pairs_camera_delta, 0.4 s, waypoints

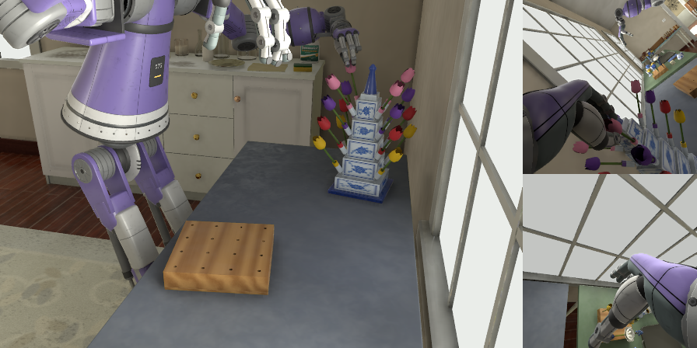R -21 -151 582, -1 92 40, 73 28 -62, 96, tips 15 -12 123, 21 106 124, 4 106 125, -13 107 122. L 254 -317 1427, 20 96 -19, 3 19 98, 21, tips 15 -28 125, 24 -63 126, 7 -65 125, -10 -40 64. Base. Camera 622, 1 -92 -40

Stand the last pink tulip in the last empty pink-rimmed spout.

R: position x=-1 y=+1 z=+0 rotation rx=+0.1 ry=-0.4 rz=-0.2 | L: position x=+2 y=+7 z=-1 rotation rx=+0.5 ry=+0.3 rz=+0.2 grip=-3 thumb thumb_x=+0 thumb_y=-2 thumb_z=-1 index index_x=+0 index_y=+1 index_z=+0 middle middle_x=+0 middle_y=-1 middle_z=+0 ring ring_x=+0 ring_y=+0 ring_z=+1 | base forward=+0 left=+0 turn_left=+0.0
